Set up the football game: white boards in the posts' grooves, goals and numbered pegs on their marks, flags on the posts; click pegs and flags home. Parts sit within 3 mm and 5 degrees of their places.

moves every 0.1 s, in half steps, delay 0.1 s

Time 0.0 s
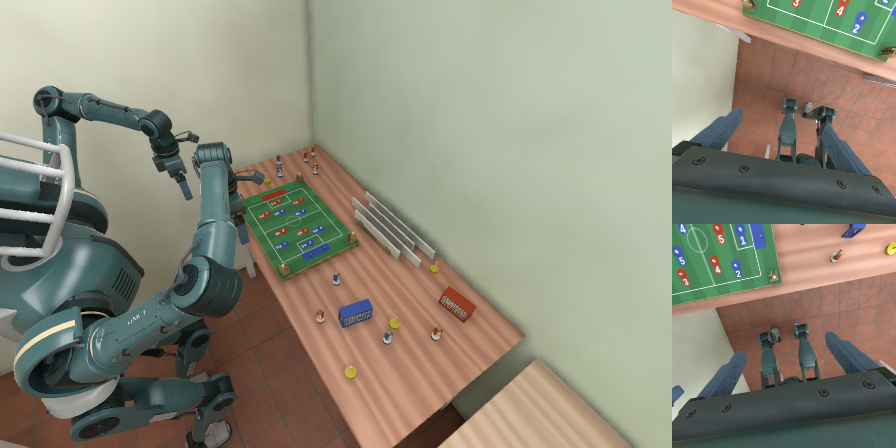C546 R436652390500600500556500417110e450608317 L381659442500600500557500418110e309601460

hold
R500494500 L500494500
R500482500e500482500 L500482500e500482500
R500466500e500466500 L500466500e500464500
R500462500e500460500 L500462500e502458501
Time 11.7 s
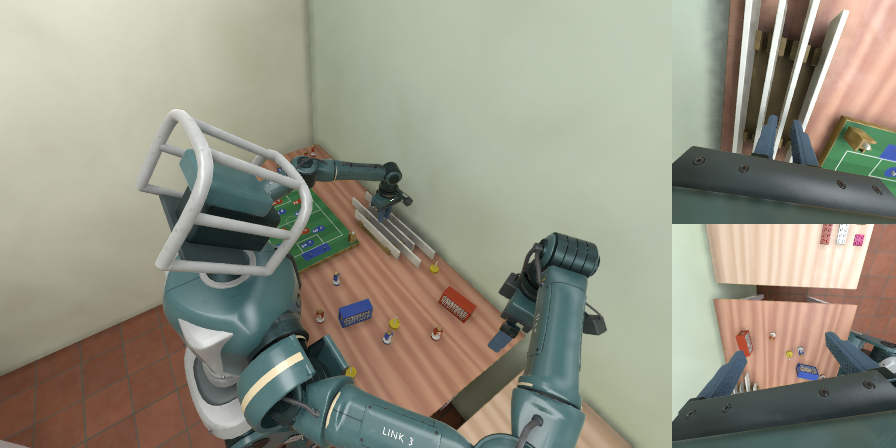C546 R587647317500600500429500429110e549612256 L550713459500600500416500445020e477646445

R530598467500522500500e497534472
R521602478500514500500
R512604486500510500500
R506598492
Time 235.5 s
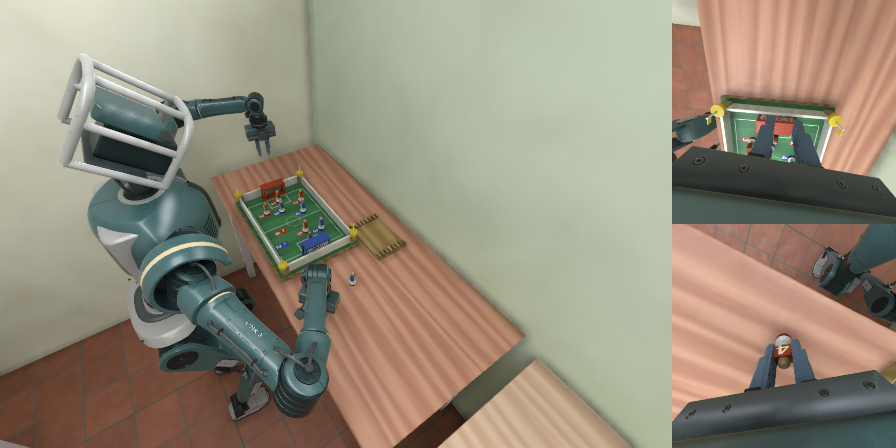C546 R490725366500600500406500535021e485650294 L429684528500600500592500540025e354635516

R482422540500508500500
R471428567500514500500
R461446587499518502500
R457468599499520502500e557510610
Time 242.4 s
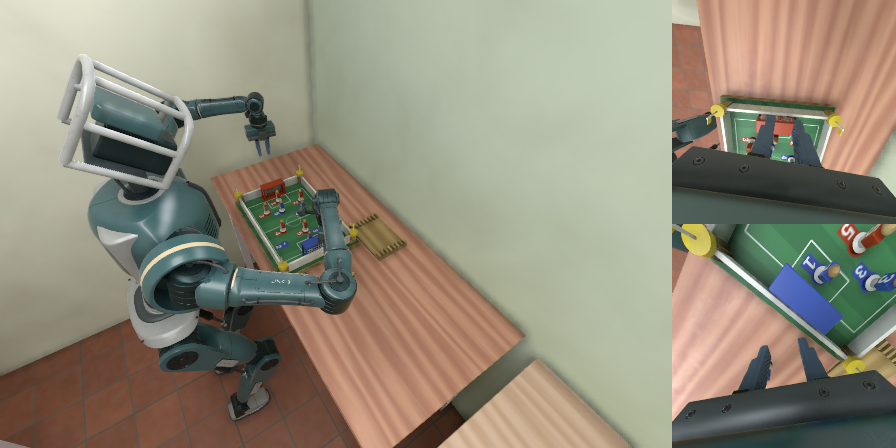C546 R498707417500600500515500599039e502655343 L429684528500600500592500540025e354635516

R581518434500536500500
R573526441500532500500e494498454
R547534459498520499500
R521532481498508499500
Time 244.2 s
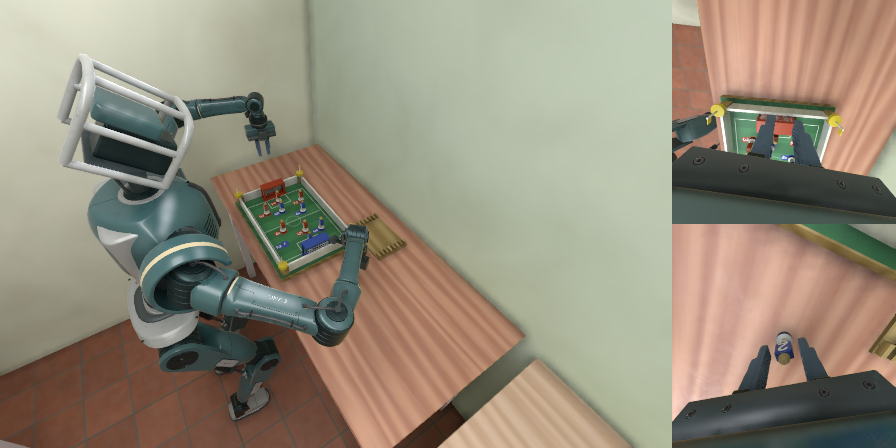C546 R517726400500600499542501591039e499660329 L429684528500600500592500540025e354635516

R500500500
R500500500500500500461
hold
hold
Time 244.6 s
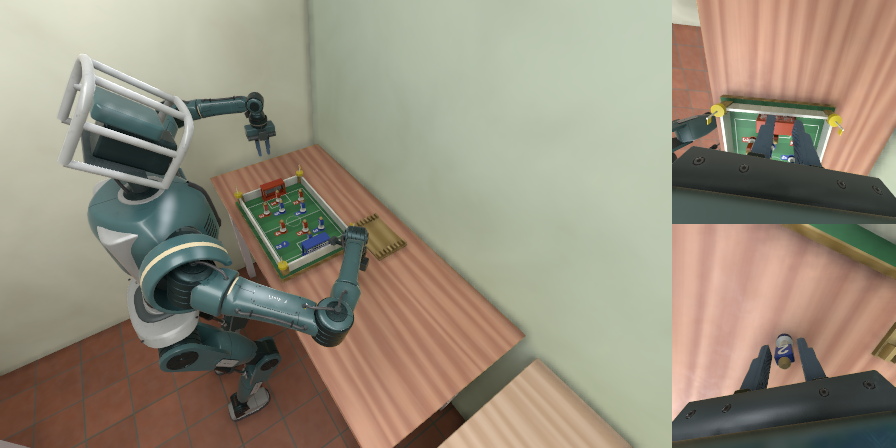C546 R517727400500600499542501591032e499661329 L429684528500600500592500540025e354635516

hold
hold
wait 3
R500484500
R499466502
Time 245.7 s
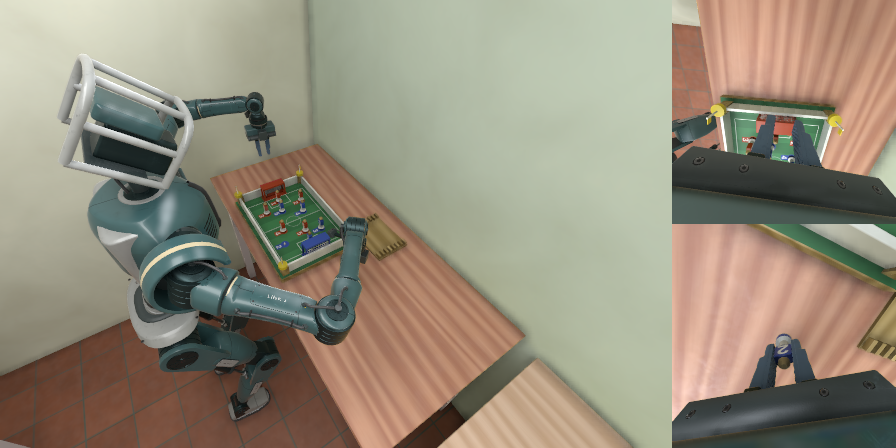C546 R516716402500600500540500592021e500657329 L429684528500600500592500540025e354635516

R434434542499470502500
R423454548500466500500
R419474550500464500500e506488549
R418488552500462500500
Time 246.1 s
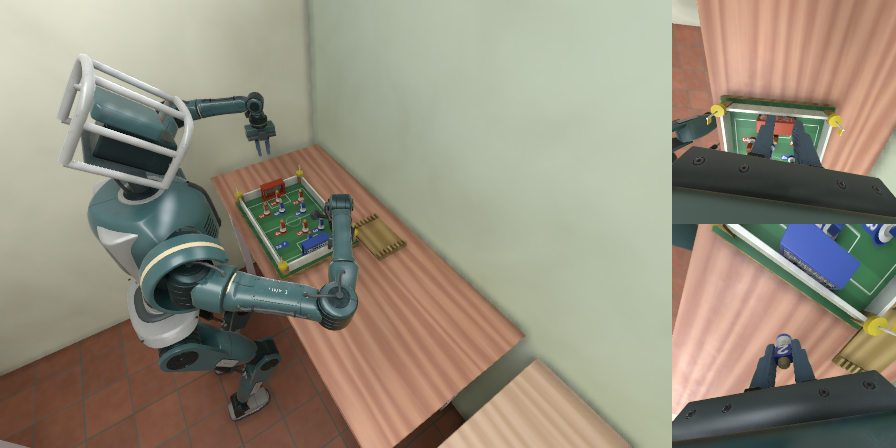C546 R503701410500600499521501598021e502652335 L429684528500600500592500540025e354635516

R418496552500462500500
R415500552502462501500
R415500552502462501500
R415502552500462500500
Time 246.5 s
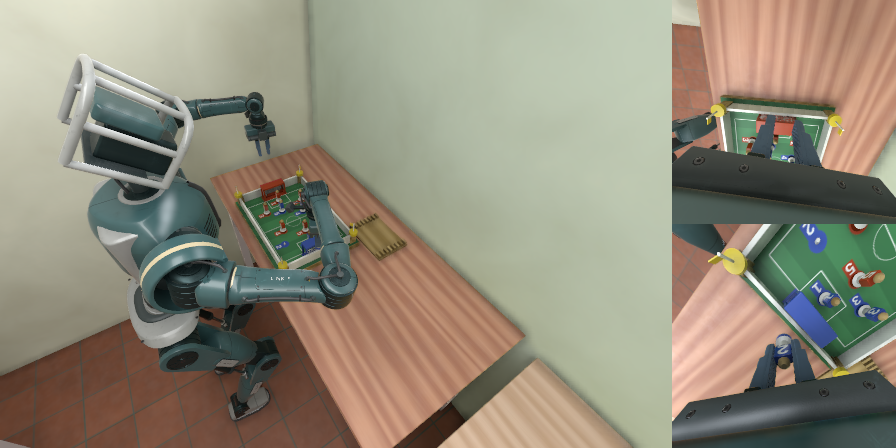C546 R486700420500600499494501600021e502651348 L429684528500600500592500540025e354635516

R420504553500464500500
R420510553500464500500
R419522550502464501500
R422536547502466501500
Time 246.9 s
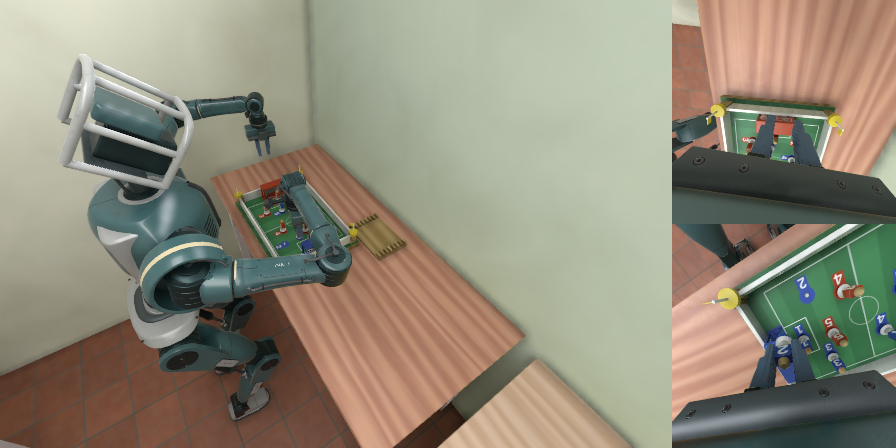C546 R469701431500600499468501595021e499652363 L429684528500600500592500540025e354635516

R440556538502472501500
R459570528500480500500
R480562515500490500500
R492544504
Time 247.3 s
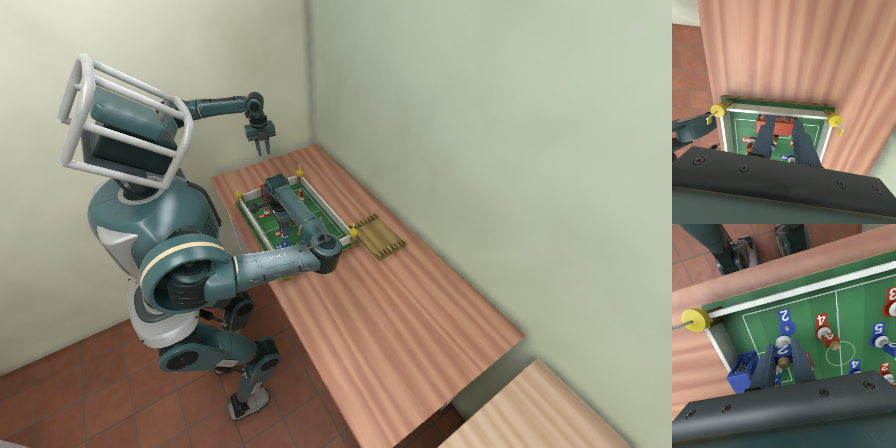C546 R456711439500600499449501586021e493658375 L429684528500600500592500540025e354635516

R500522500
hold
hold
hold
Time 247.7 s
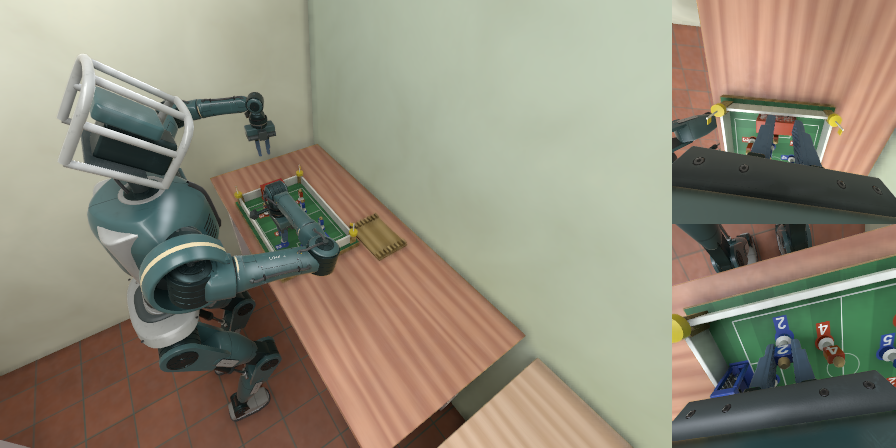C546 R455717440500600499447500585021e492661375 L429684528500600500592500540025e354635516

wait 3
R500506500
R498512499
R498514499
R500514500
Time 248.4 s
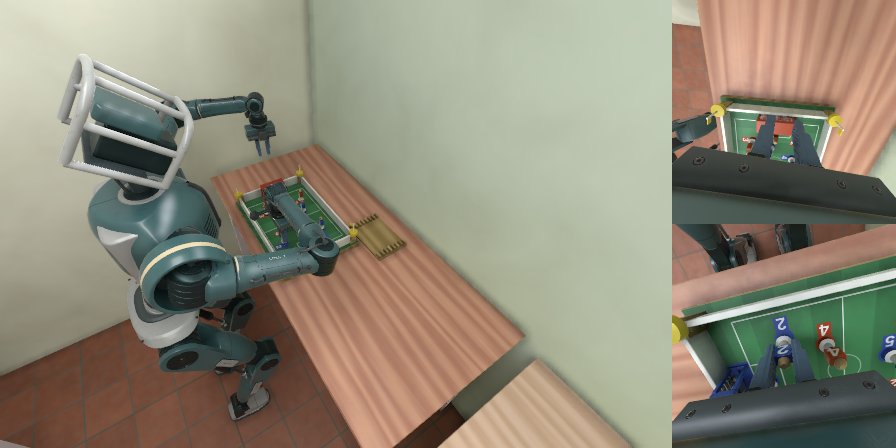C546 R455719440500600500448500585021e492661375 L429684528500600500592500540025e354635516

R500518500
R500522500
R500530500
R500534500
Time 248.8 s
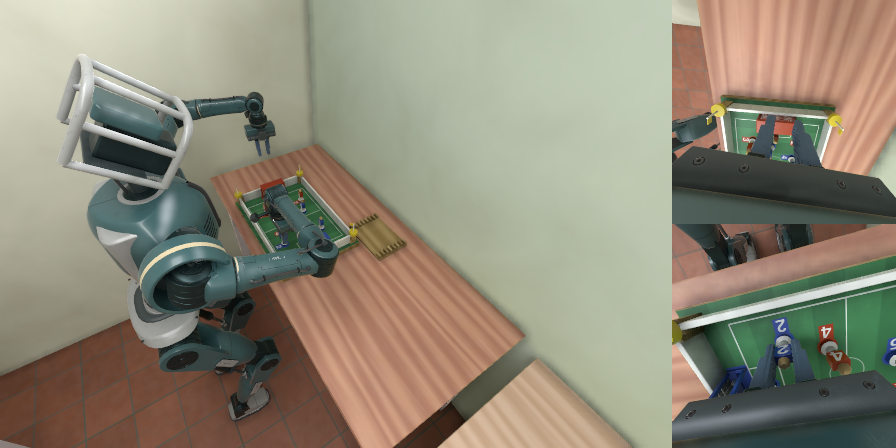C546 R455721440500600500447500585021e492663375 L429683528500600500592500540025e354635516

hold
R500532500
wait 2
R500524500
R500516500
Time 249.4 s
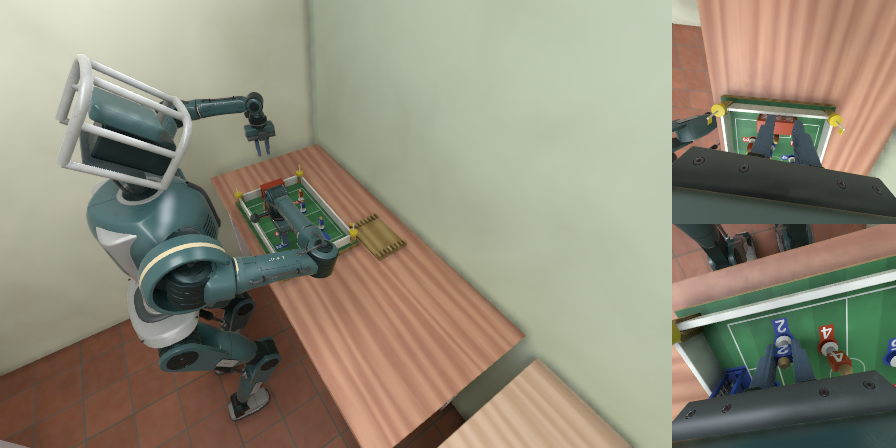C546 R455721440500600500447500585021e492663375 L429683527500600500592500540025e354635516

R500506500
R500500500
R500498500
hold
hold
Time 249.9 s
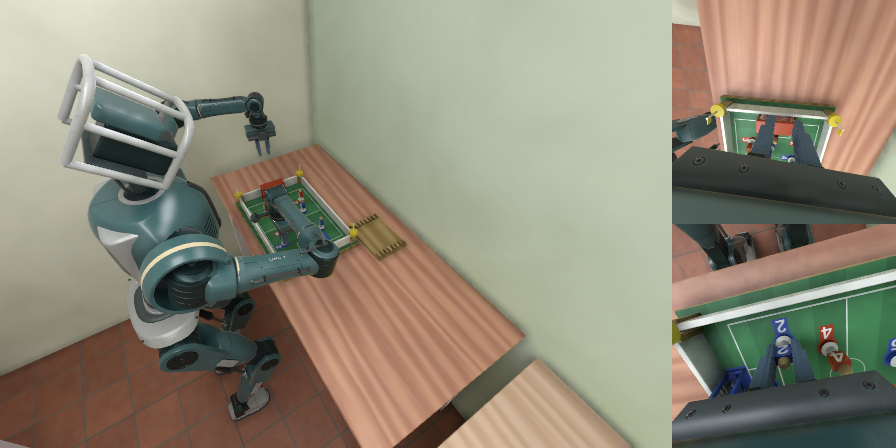C546 R455721440500600500447500585021e492663375 L429684528500600500592500540025e354635516

R500498500500500500511
hold
hold
hold
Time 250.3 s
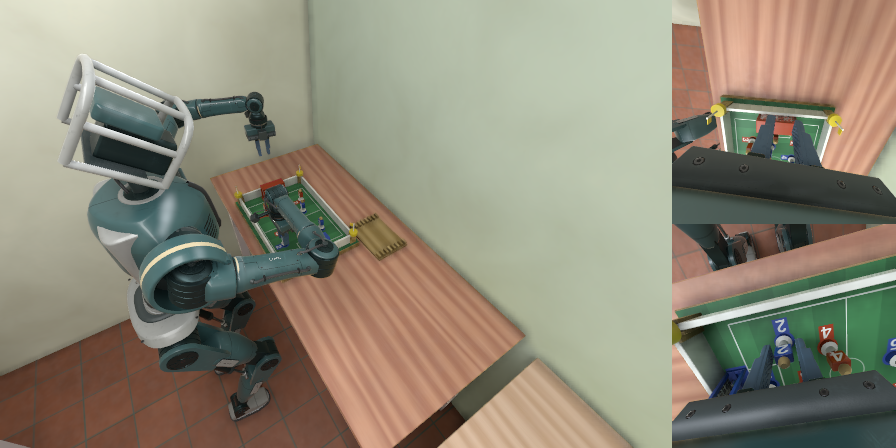C546 R455721440500600500447500585032e492663375 L429683528500600500592500540025e354635516

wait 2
R500484500
R500464500
R500436500
R498414499
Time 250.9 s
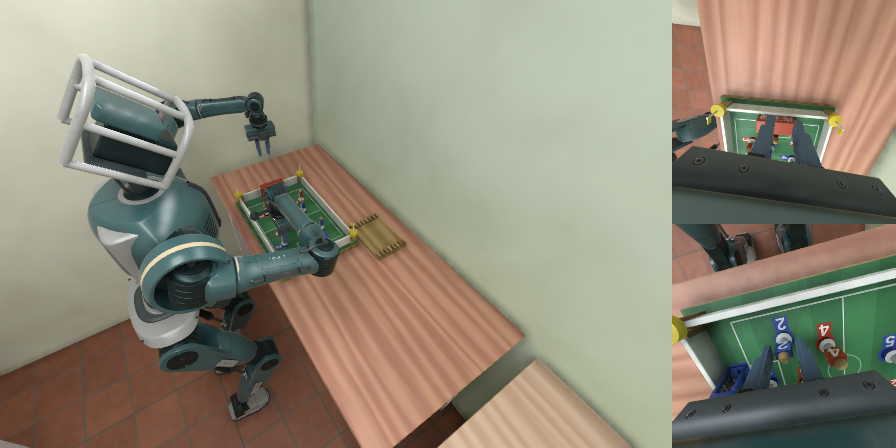C546 R455717440500600500447500585032e492661375 L429684528500600500592500540025e354635516

R500400500
R500400500
R500422500
R498450499
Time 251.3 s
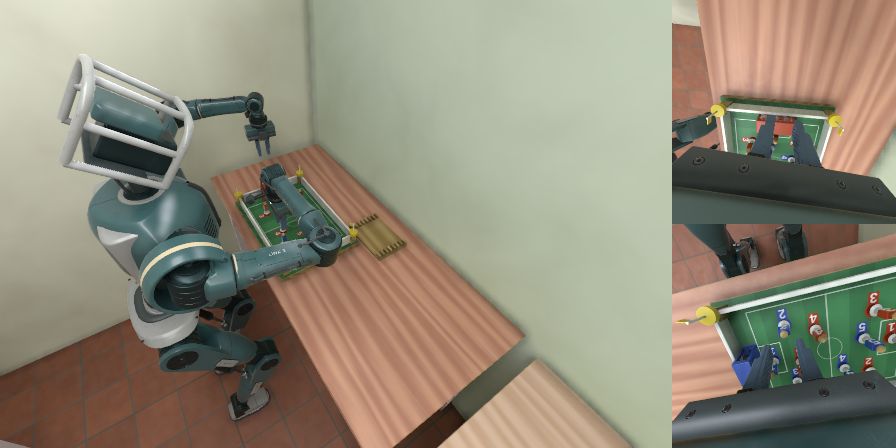C546 R455698440500600500448500585032e494652377 L429684528500600500592500540025e354635516

R500478500
R500494500
hold
R500500500
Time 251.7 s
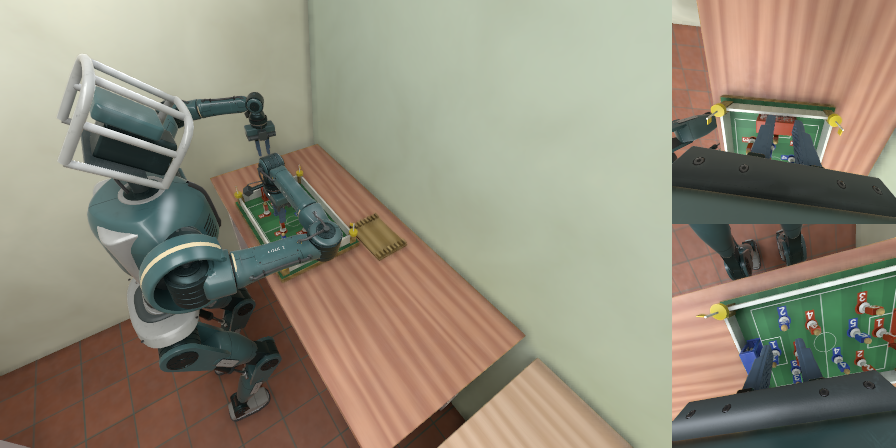C546 R455691440500600500448500585032e494648377 L429684528500600500592500540025e354635516

hold
hold
hold
hold
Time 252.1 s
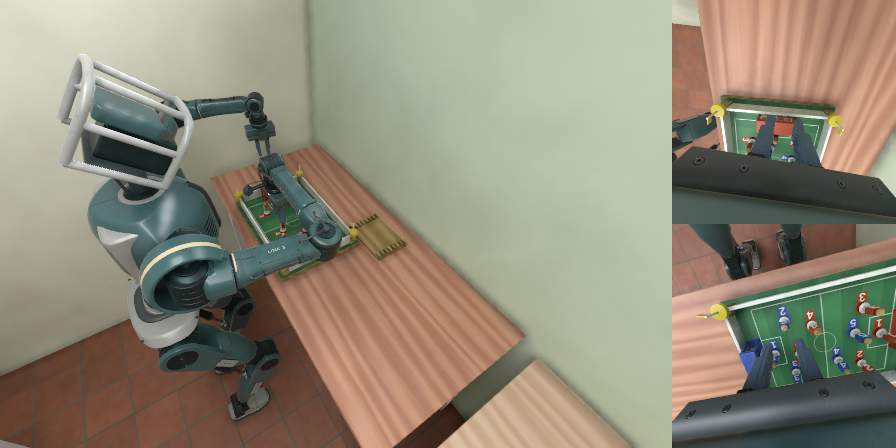C546 R455691440500600500447500585032e494648377 L429684528500600500592500540025e354635516

hold
hold
hold
hold
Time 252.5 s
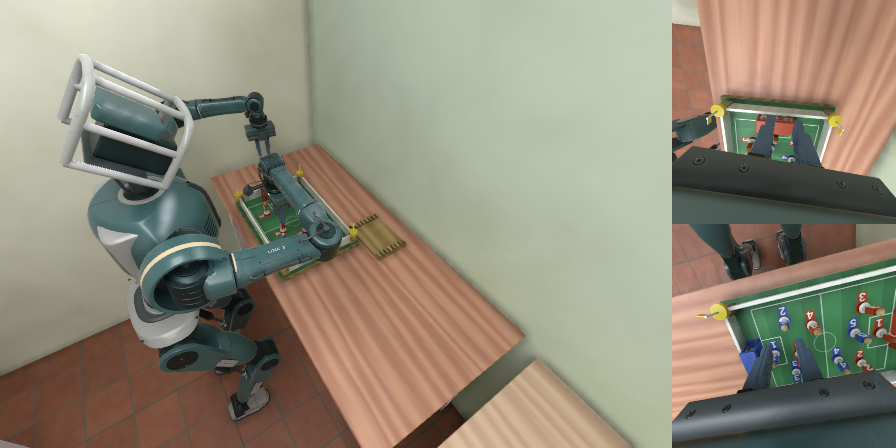C546 R455691440500600500448500585032e494648377 L429684528500600500592500540025e354635516

done
